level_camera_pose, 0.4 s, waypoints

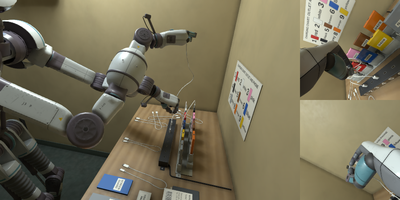R 187 78 914, 56 1 83, 83 1 -56, 2, tips 23 42 132, 27 73 136, 9 56 78. L 144 508 900, 26 85 46, -96 16 25, 0, tips 21 -47 153, 25 -69 155, 9 -56 78. Base. Camera 718, 1 44 90, 100 -2 0
R547520479556501583583501444002t500500500i500500500m500500500 L536627475526585546404516525000t500500500i500500500m500500500 B500500500

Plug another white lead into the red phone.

R563521477563501578578501437000t502507497i501493496 L553629476520586548402515514000t501486496i502514495
